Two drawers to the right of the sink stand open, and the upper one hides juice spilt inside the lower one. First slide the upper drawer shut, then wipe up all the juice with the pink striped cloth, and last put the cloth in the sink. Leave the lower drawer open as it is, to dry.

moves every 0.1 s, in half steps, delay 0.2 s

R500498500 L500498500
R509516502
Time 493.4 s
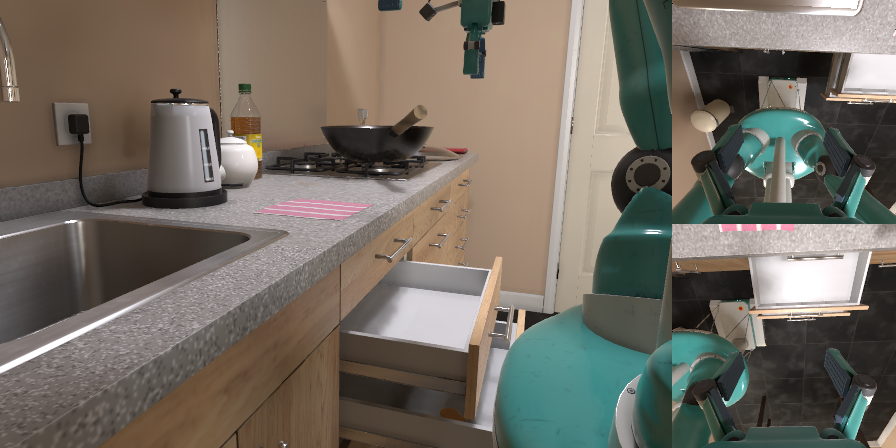C512 R564482495500600500536500593096e603443438 L510471387500600500536500593096e539441327

R520542508
R532566513
R539584518
R541592517
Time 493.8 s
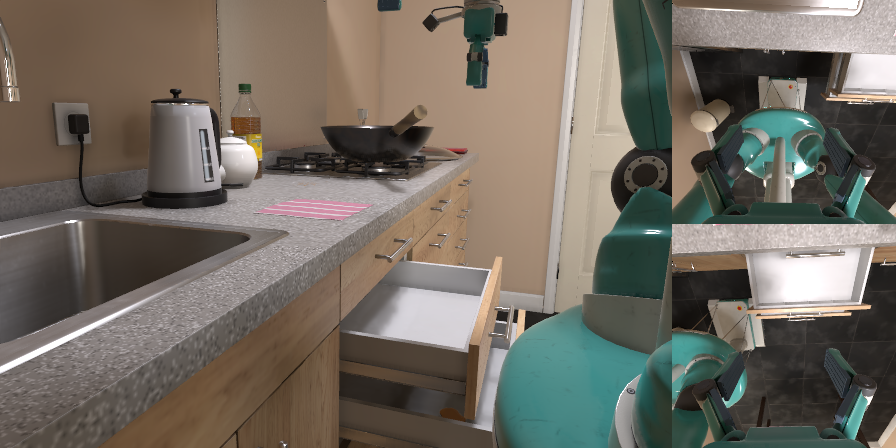C512 R567488497500600500536500593096e604442437 L510471387500600500536500593096e539441327

R543592517
R543592519
R543592519
R541594517
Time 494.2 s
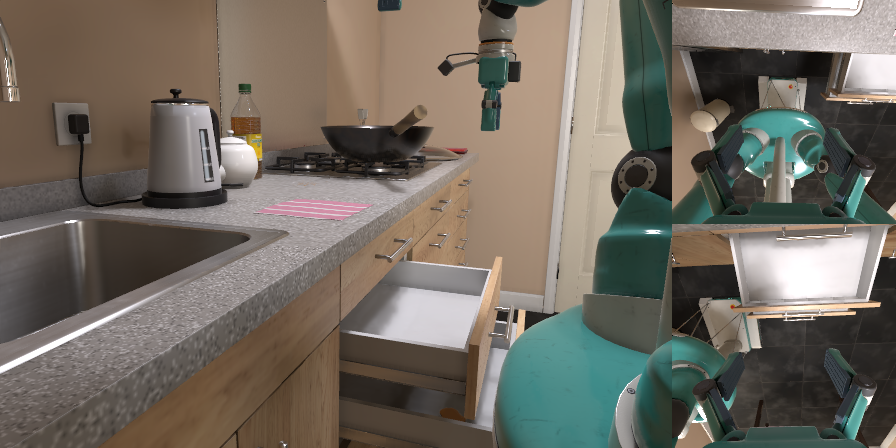C512 R576509501500600500536500593096e607442436 L510471387500600500536500593096e539441327

R541594517
R543592519
R543592519
R541594517
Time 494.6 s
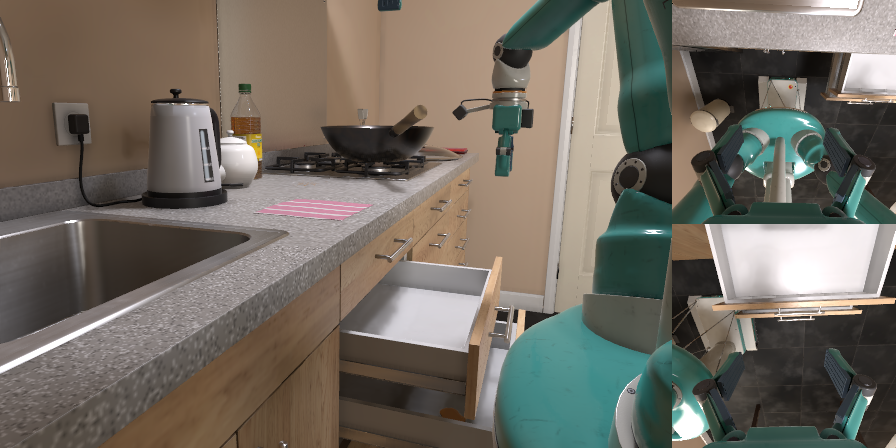C512 R585530504500600499536501593096e607444441 L510471387500600500536500593096e539441327

R541594517
R541592519
R543592519
R543594519
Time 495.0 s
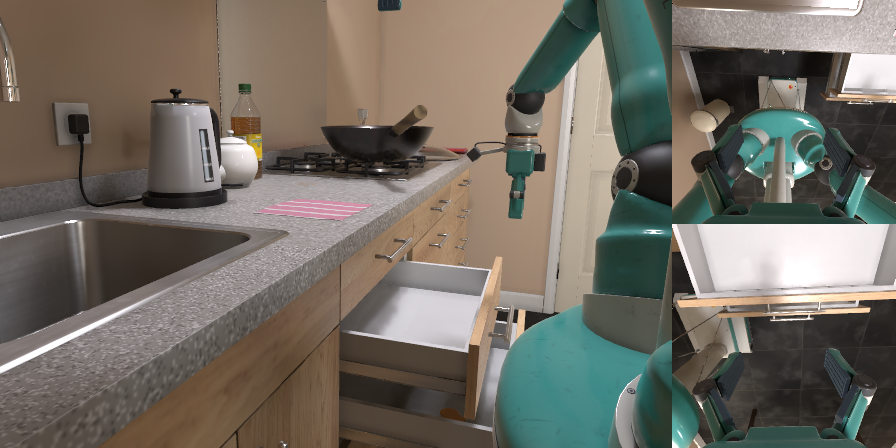C512 R594552508500600499536501593096e606450450 L510471387500600500536500593096e539441327

R541594519
R541594519
R539594518
R535596517
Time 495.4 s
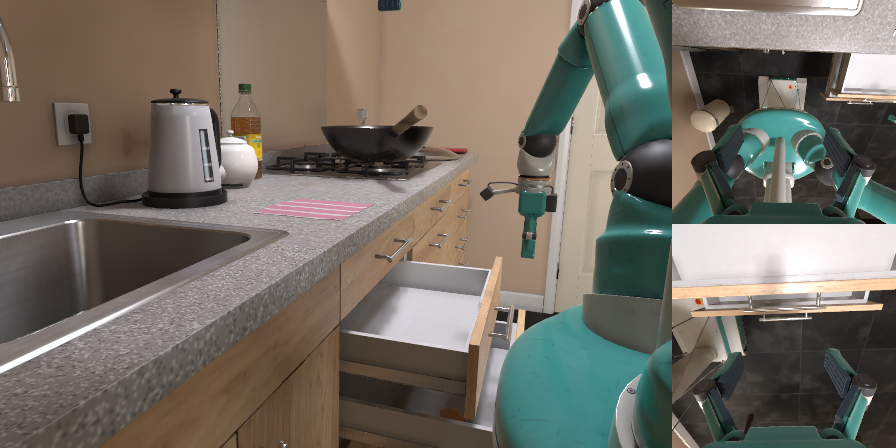C512 R604573513500600499536501593096e608460462 L510471387500600500536500593096e539441327

R528598514
R517600510
R506602507
R495594505
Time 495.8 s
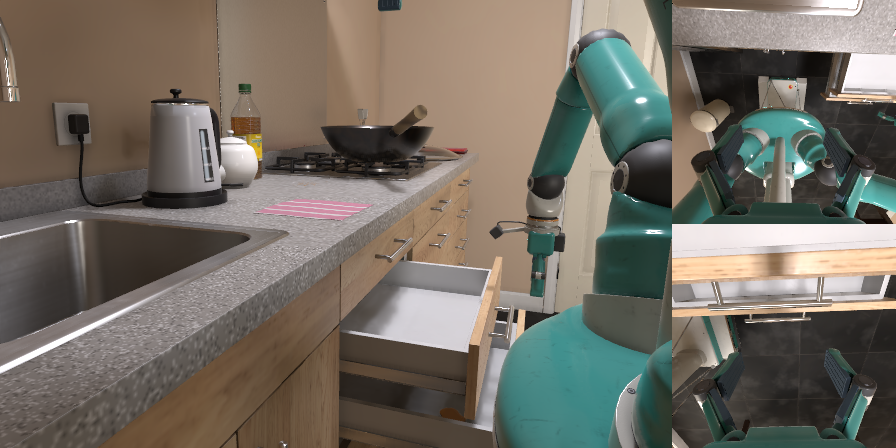C512 R611598516500600499536501593096e612480476 L510471387500600500536500593096e539441327

R483580506
R468552512
R453522517
R438502525503500503500
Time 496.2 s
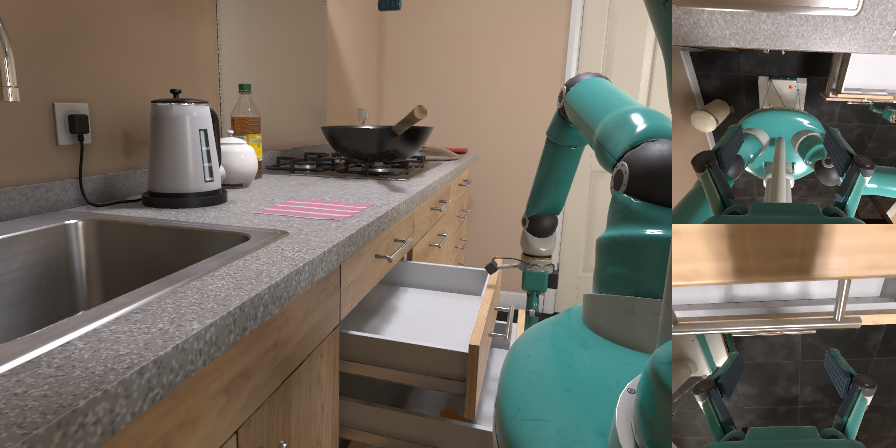C512 R608615517500600499536501593096e611492482 L510471387500600500536500593096e539441327

R428500527504500509500
R413500532506500515500
R410500535508500519500
R410500535508500519500 L500498500
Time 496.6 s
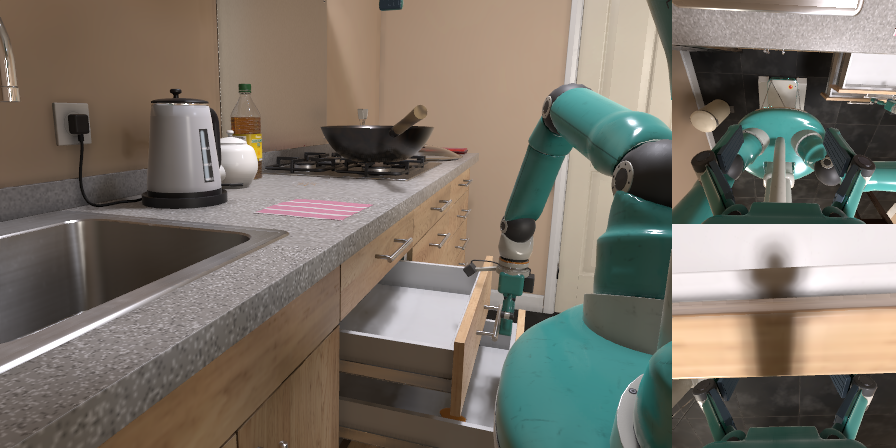C512 R595616522495600502536500593096e605497484 L511471387500600500536500593096e539441327

R411500533506500519500
R411500533506500519500
R411500533508500519500
R413500532508500519500
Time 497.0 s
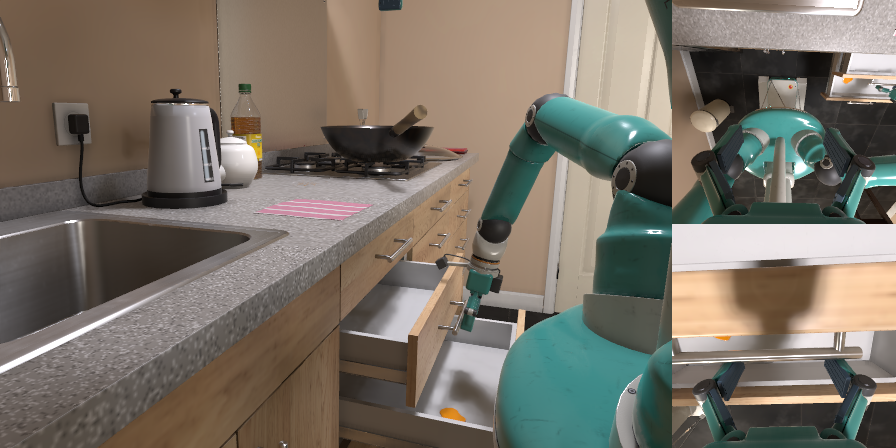C512 R576617530481598507536500593096e598501485 L510471387500600500536500593096e539441327

R414500534506500519500
R417500532506500517500
R425500530508500515500
R443498521505500511500
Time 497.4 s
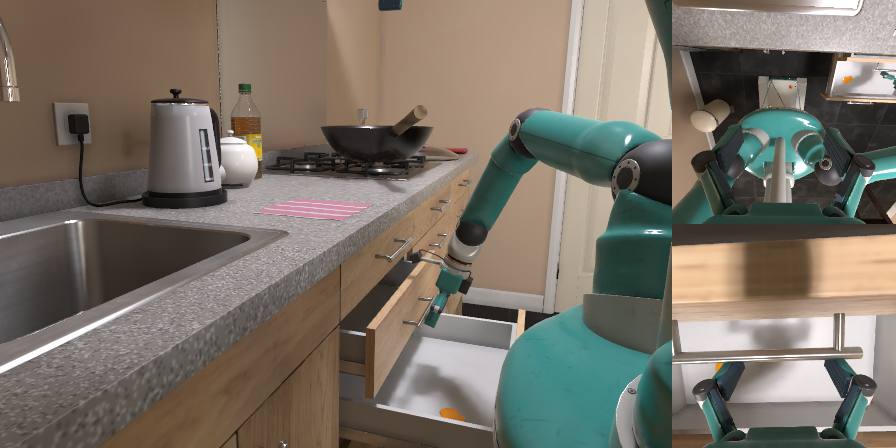C512 R554617538466593512536500593096e590509486 L510471387500600500536500593096e539441327

R464498514
R474498510
R478498509
R485498506
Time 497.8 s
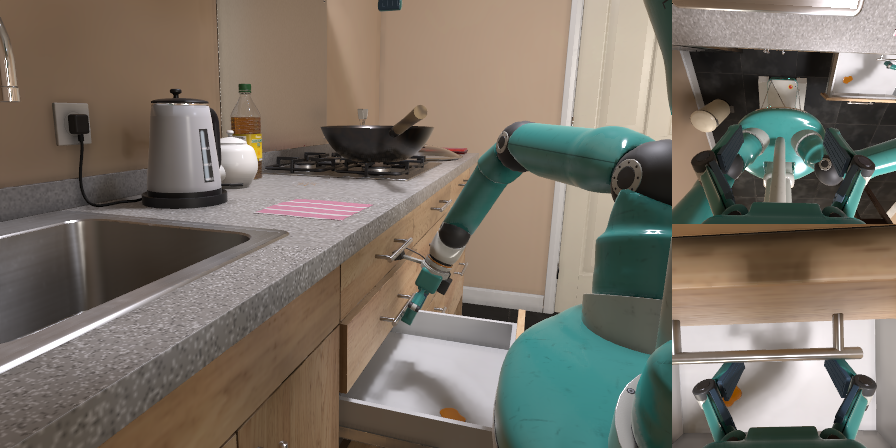C512 R545618542462591514536500593096e586513486 L510471387500600500536500593096e539441327

hold
hold
hold
R500494498
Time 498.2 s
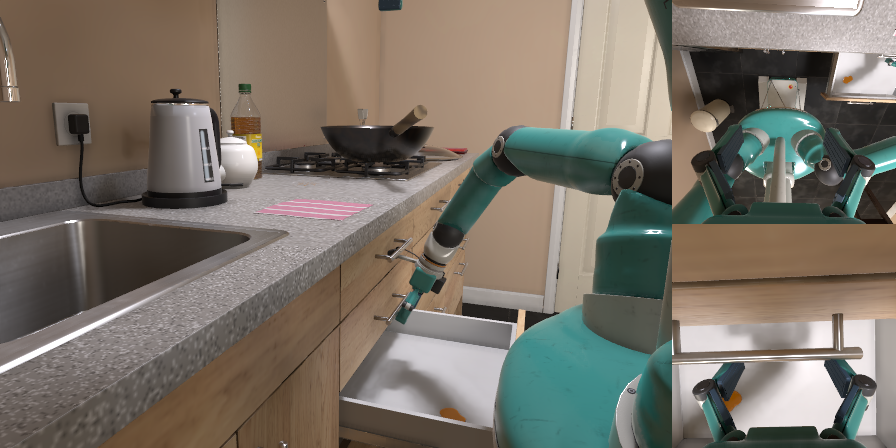C512 R543618543462591514536500593096e584515486 L510471387500600500536500593096e539441327

R516482490
R534466478
R546442467
R547424462500502498491
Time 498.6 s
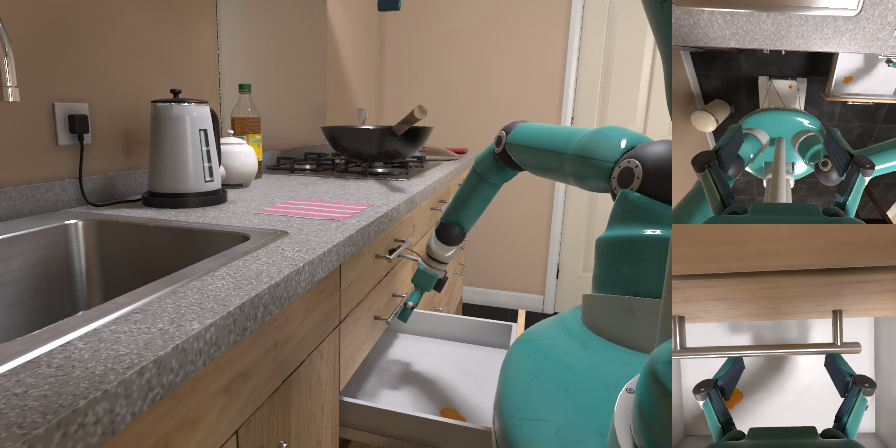C512 R545616541462591514536500593096e585513486 L510471387500600500536500593096e539441327

R529408467
R509400469497500497484
R498396474497500495500
R497394476497502495487
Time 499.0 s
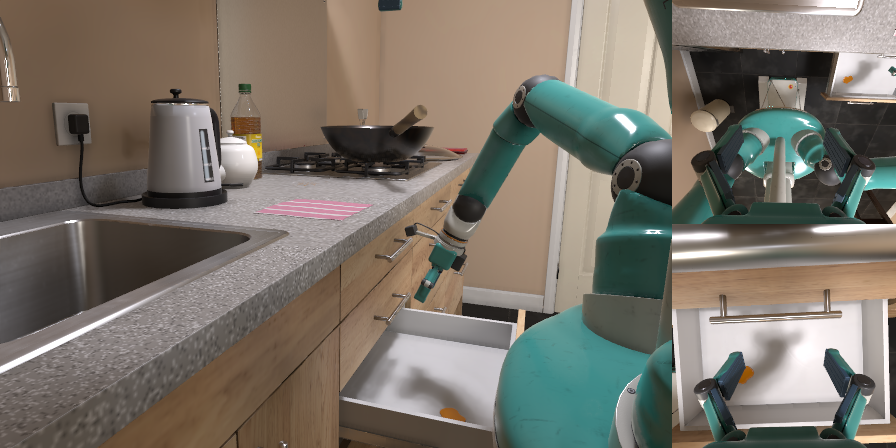C512 R552599534463592515537499593091e591493483 L510471387500600500536500593096e539441327

R495394477
R494396475497500497492
R492396475497500497500
R493394477497500497492
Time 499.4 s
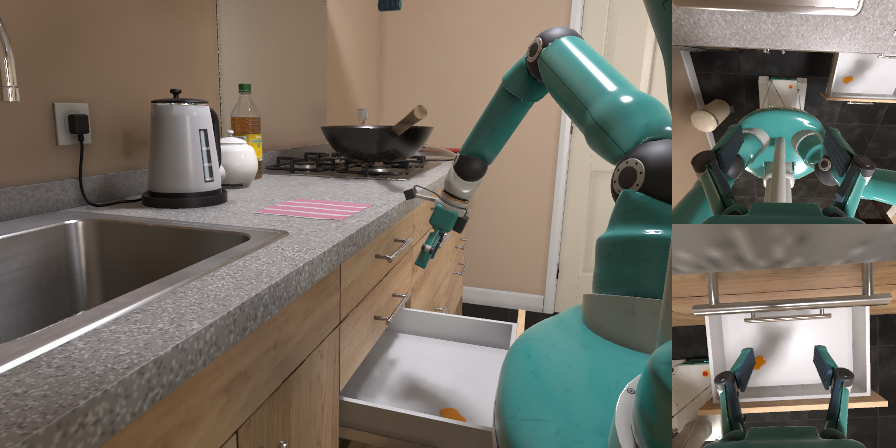C512 R551576529466593514538500593072e593474474 L510471387500600500536500593096e539441327

R495394477497500497500
R495396477497502497491
R489396478497502495500
R477400481497500495492
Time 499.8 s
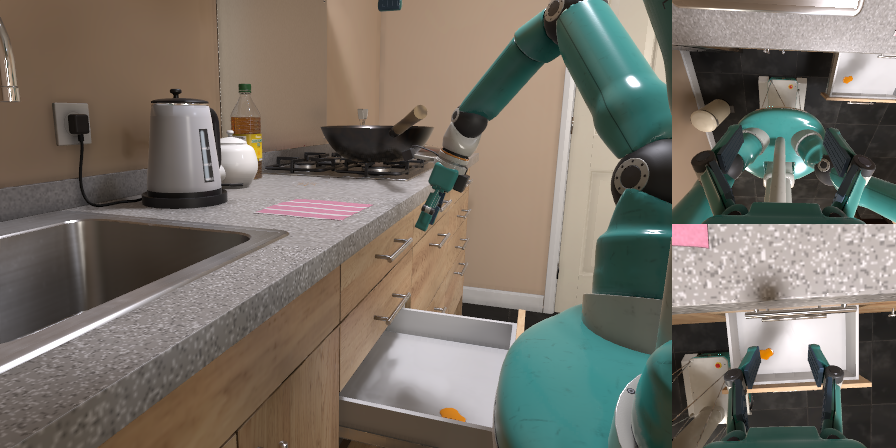C512 R550551523469594513539500592055e596458460 L510471387500600500536500593096e539441327

R455414484
R431432487500502498500
R411460496
R400486503
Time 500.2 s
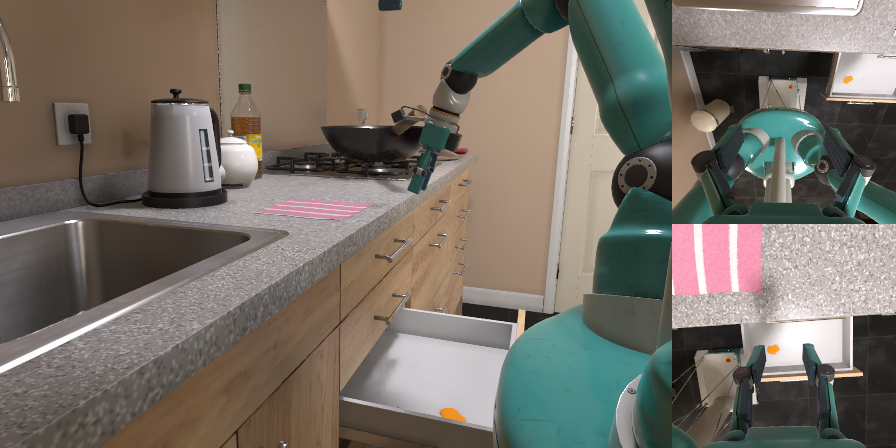C512 R542534519471595512539500592047e595453455 L510471387500600500536500593096e539441327

R395502506
R395508508
R397508507
R401508507
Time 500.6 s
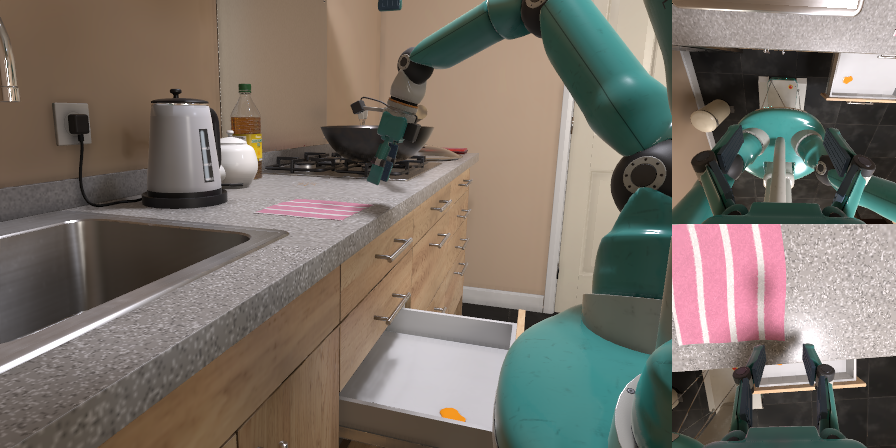C512 R520531520472595512540500592047e584458458 L510471387500600500536500593096e539441327

R415506505
R437504504
R468500503
hold
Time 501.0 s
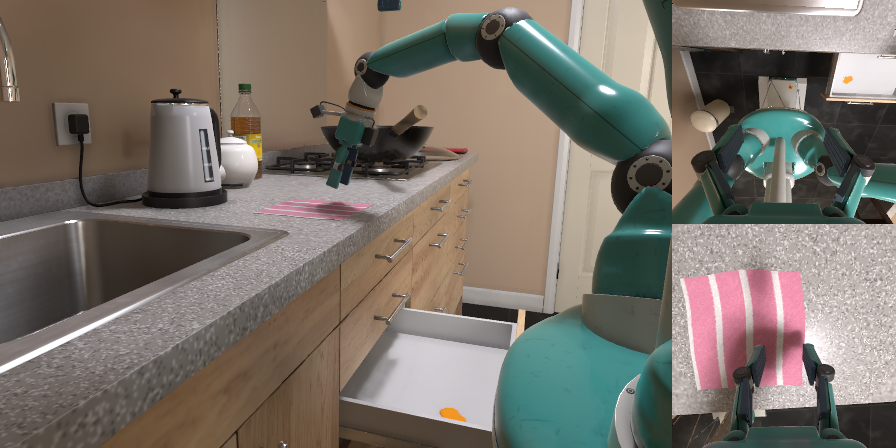C512 R500533521472595512540500592047e568469463 L510471387500600500536500593096e539441327

hold
hold
hold
hold
